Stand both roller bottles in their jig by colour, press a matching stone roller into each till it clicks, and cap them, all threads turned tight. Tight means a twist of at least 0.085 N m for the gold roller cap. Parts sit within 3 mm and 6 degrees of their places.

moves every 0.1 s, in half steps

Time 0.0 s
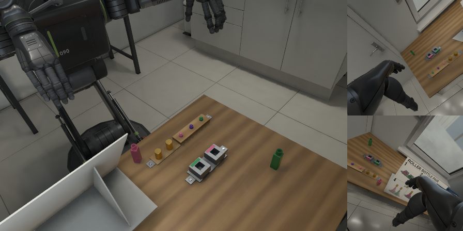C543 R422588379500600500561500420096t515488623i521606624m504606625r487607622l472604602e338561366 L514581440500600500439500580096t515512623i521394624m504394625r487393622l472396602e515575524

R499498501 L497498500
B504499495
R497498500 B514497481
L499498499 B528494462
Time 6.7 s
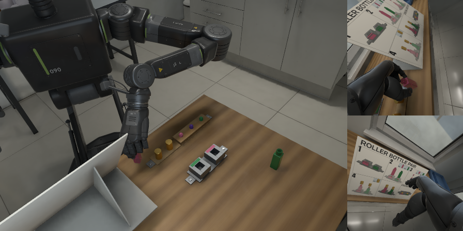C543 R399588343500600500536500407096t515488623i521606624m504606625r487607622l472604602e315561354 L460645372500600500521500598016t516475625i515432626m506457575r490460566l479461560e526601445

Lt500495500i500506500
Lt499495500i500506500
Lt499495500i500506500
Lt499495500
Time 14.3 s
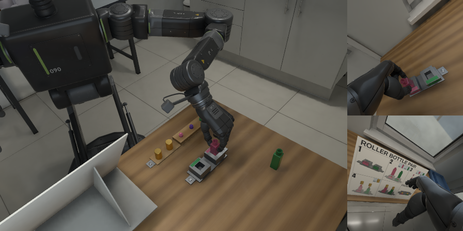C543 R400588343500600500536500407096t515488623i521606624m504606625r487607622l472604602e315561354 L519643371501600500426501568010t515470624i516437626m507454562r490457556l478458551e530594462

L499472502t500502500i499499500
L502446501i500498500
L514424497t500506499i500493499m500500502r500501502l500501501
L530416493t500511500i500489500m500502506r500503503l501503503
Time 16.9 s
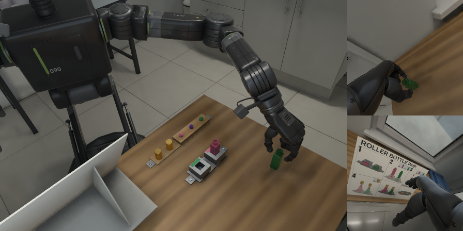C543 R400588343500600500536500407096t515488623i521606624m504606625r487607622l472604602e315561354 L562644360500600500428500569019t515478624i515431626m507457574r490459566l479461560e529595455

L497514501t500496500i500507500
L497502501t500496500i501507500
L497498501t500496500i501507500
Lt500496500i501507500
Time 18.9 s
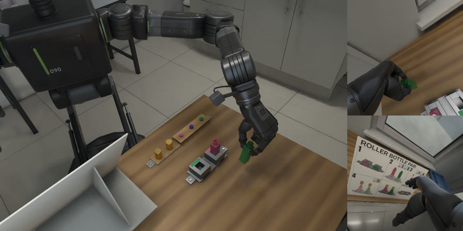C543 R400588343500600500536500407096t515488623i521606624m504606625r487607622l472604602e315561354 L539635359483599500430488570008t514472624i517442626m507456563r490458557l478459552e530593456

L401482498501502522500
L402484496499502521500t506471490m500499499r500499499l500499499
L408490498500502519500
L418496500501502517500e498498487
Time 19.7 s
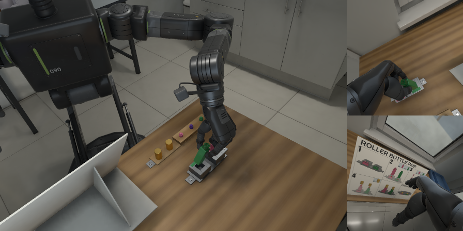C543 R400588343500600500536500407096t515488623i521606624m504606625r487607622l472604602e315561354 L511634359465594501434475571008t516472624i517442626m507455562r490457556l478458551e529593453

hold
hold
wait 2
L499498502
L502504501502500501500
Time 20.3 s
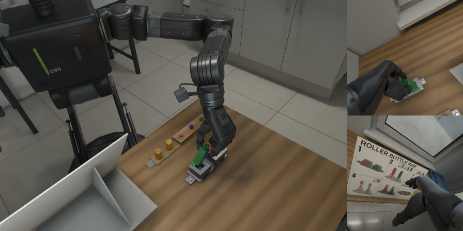C543 R400588343500600500536500407096t515488623i521606624m504606625r487607622l472604602e315561354 L511634358464593501435474571008t516472624i517442626m507455562r490457556l478458551e529594453

L503508499503498502500
L503510499503498502500
L502508501
L499510502
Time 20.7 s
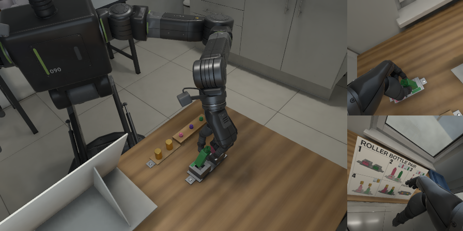C543 R400588343500600500536500407096t515488623i521606624m504606625r487607622l472604602e315561354 L512636358463593502434472570008t516472624i517442626m507455562r490457556l478458551e529594452

L499510502
L499506502
L502502504
L505498503
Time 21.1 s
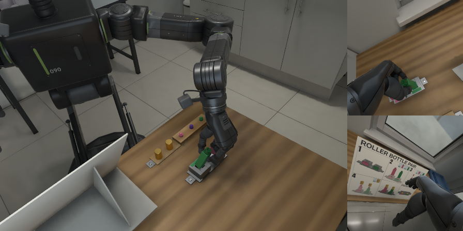C543 R400588343500600500536500407096t515488623i521606624m504606625r487607622l472604602e315561354 L513638359463593502434472570008t516472624i517442626m507455562r490457556l478458551e529595453

L507498504
L506496501500500496500
L503496499502500489500
L495496497500500481500
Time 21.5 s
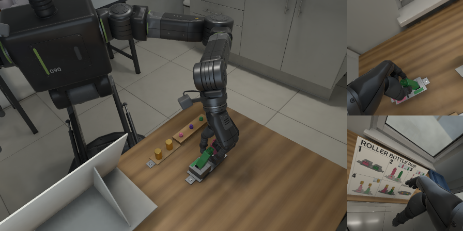C543 R400588343500600500536500407096t515488623i521606624m504606625r487607622l472604602e315561354 L514638359465594503434473570008t517472624i517442626m507455562r490457556l478458551e529595453

L488496497499500474500
L483498497500500469500
L482498499500500469500
L484500500499498471500
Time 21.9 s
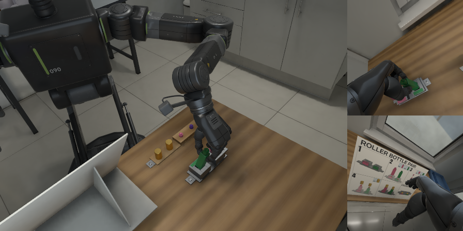C543 R399588343500600500536500407096t515488623i521606624m504606625r487607622l472604602e315561354 L511638358485599503430488570008t517472624i517442626m507455562r490457556l478458551e528595449

L486502501498498476500
L487504502498500480500
L487504502500500484500
L490506501499500490500
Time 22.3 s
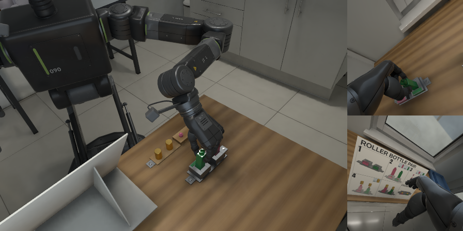C543 R399588343500600500536500407096t515488623i521606624m504606625r487607622l472604602e315561354 L509640358498600503429496570008t516472624i517442626m507455562r490457556l478458551e527595447

L493508500
L496510502
L496510502
L495510501
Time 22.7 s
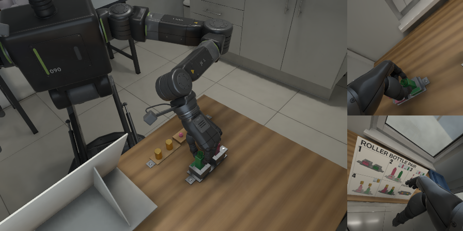C543 R400588343500600500536500407096t515488623i521606624m504606625r487607622l472604602e315561354 L509641358499600502429498570008t516472624i517442626m507455562r490457556l478458551e527596446

L495510501
L497510501
L499506502
hold
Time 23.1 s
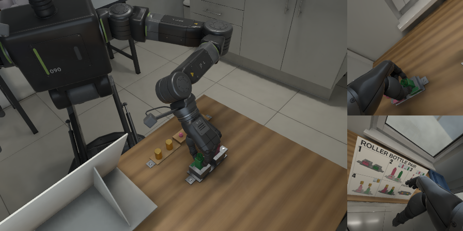C543 R400588343500600500536500407096t515488623i521606624m504606625r487607622l472604602e315561354 L508644358499600502429498570008t516472624i517442626m507455562r490457556l478458551e527597446

hold
Lt502483495i502516494
L499496502t500498500i500502500
Lt500501500i500499500
L499492502t500501500i500499500e499490497
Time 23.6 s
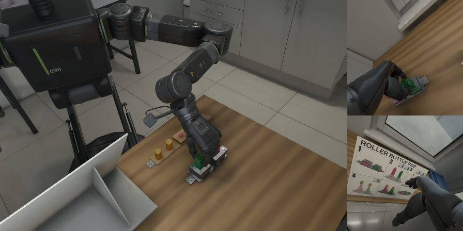C543 R399588343500600500536500407096t515488623i521606624m504606625r487607622l472604602e315561354 L508644358499600502429498570011t516474625i517440626m507455562r490457556l478458551e527597446

L499478502t500501499i500499499
L500460500t500502499i500498499
L497446501t500507500i499490499m500500502r500502502l500501501
L497434501t500510500i499485499m500503505r500502506l501502505
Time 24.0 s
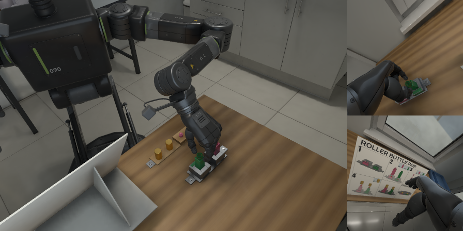C543 R399588343500600500536500407096t515488623i521606624m504606625r487607622l472604602e315561354 L508637358499600502429498570016t516477624i516437625m507455563r490458556l478458551e527594446

L497436501t499506500i499489500m500502508r500500505l500502503
L499444502t499501500m500502508r500501503l501502505
L499466502m499499506r500500502l501501504
L499482502r500500502
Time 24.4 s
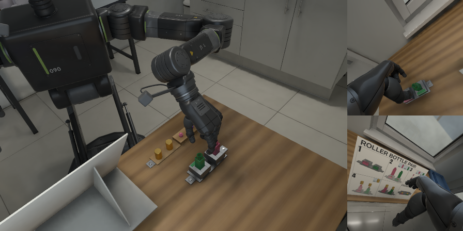C543 R399588343500600500536500407096t515488623i521606624m504606625r487607622l472604602e315561354 L508627358499600502429498570025t515482624i516426625m506457573r490459562l479461557e527591445

Lt500499500m500499502r500500502
Lr500500502l500500502
Lr500500502
Lr500500502
hold
Lt500501500i500499500
Lt500507501i499491501
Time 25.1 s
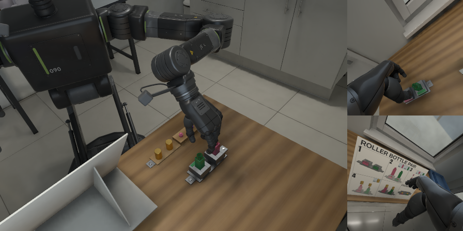C543 R399588343500600500536500407096t515488623i521606624m504606625r487607622l472604602e315561354 L508626358499600502429498570025t515481624i516425625m506456574r490459566l479461560e527591445

Lt500518501i499480501
Lt500526500i500475499
Lt500523498i501479497
Lt500514497
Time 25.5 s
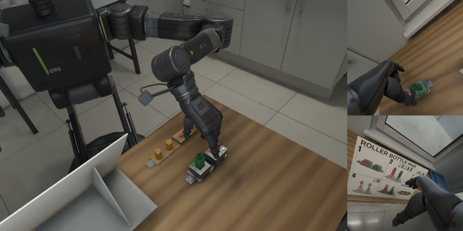C543 R399588343500600500536500407096t515488623i521606624m504606625r487607622l472604602e315561354 L508627358499600502429498570059t515503625i515402626m506456574r490459566l479461560e527591445

hold
hold
hold
hold
hold
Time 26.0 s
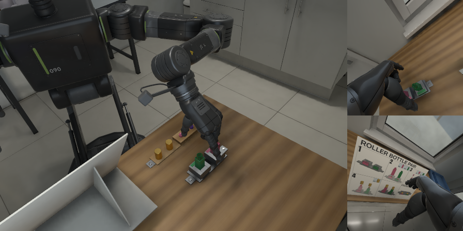C543 R399588343500600500536500407096t515488623i521606624m504606625r487607622l472604602e315561354 L508627358499600502429498570072t515512623i516394624m506456574r490459566l479461560e527591445

L490492520500508500500t500494502i499506502
L481492542500516500500t500487502i499512502
L471502567498524499500t500485500i499515500
L465518581498530499500t500488497i500511496e515498584
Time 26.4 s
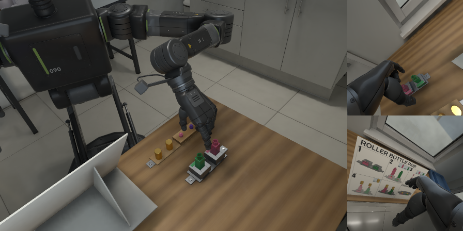C543 R399588343500600500536500407096t515488623i521606624m504606625r487607622l472604602e315561354 L504627367499600501437498578050t515498624i515409625m506456574r490459566l479461560e529591452

L463534588498534499500t500492493i500509490e509498592
L463544588500534500500t500490486i501511483e506498597
L465554581500534500500t501490486i502511487
L470562573500534500500t502489489i502510492
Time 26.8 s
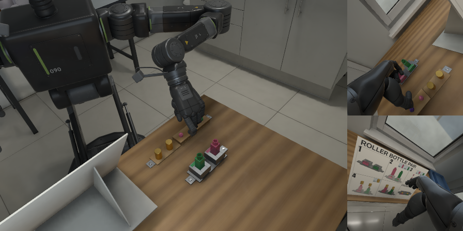C543 R400588343500600500536500407096t515488623i521606624m504606625r487607622l472604602e315561354 L498637384500600501457499590030t516485610i516424608m506456574r490459566l479461560e530590471

L475566557500532500500t501488495i501510498
L481564542499526502500t500493498i500505500
L488548523499518502500i500505500
L494532513499512502500i500503500
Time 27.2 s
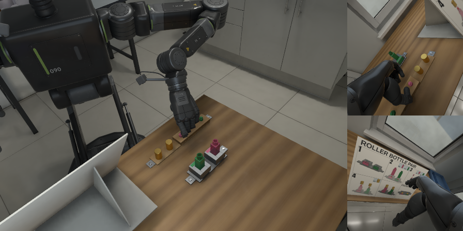C543 R400588343500600500536500407096t515488623i521606624m504606625r487607622l472604602e315561354 L495648391500600500473500596017t516476606i517432608m506456574r490459566l479461560e529591482

L498516503
L499508502500504500500t501497500i500501500
hold
Lt501497499i501504499m500500499l500500499
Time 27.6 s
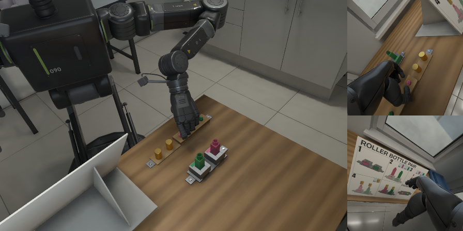C543 R400588343500600500536500407096t515488623i521606624m504606625r487607622l472604602e315561354 L495650391500600500476500597014t517474606i517433608m506456574r490459566l479461560e529591483

Lt500499500i500501500m500501500l501500500
Lt500498499i500502499
Lt500499501i500498501m500500501l500500501
Ll499500500
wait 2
L499508502l501500500
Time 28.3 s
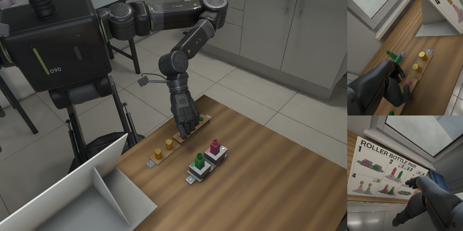C543 R400588343500600500536500407096t515488623i521606624m504606625r487607622l472604602e315561354 L495650391500600500475500597012t517472607i518434608m506456575r490459566l478461560e529591483

L499520502
L499524502
L500520500
L500512500498498499500
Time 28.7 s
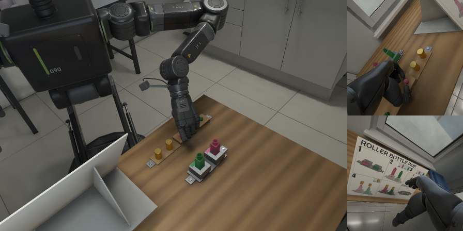C543 R400588343500600500536500407096t515488623i521606624m504606625r487607622l472604602e315561354 L495654391500600500475500597012t517472607i518434608m506456575r490459566l479461560e529592482

L497508501
hold
L496502502i499500500
L499502502
hold
Lt501501500
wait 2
Lt500495500i500504501
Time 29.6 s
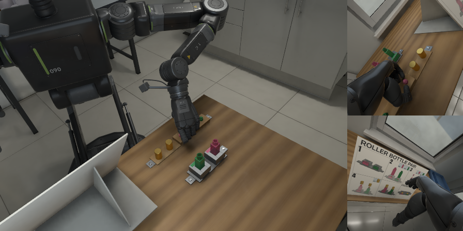C543 R399588343500600500536500407096t515488623i521606624m504606625r487607622l472604602e315561354 L495655391500600499475501597012t517472606i517434607m506456575r490459566l479461560e529592482

hold
L498500503i500504500
Li500505500
Lt500499500
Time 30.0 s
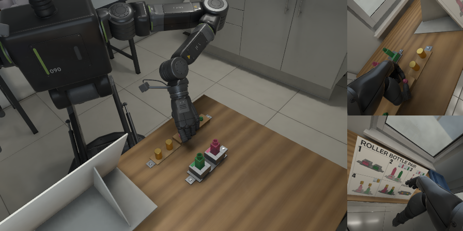C543 R400588343500600500536500407096t515488623i521606624m504606625r487607622l472604602e315561354 L495655391500600499475501597005t517467606i518439607m507456575r490459566l479461560e529592482

Lt500498500i500504500
Lt500501500i500500501
Lt500500499i500502499m500500499l500500499
Lt501497498i501504498m500500497r500500497l500500497
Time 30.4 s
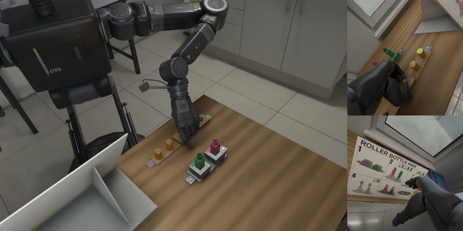C543 R400588343500600500536500407096t515488623i521606624m504606625r487607622l472604602e315561354 L495655391500600499475501597004t517468606i518441607m507456574r490459566l479461560e529592482

Lt501495498i501505498
L500486500m500500497r500500497l501500497
L505460496t501495498i501505498m500500497r500500497l501499497
L520434482m500500497
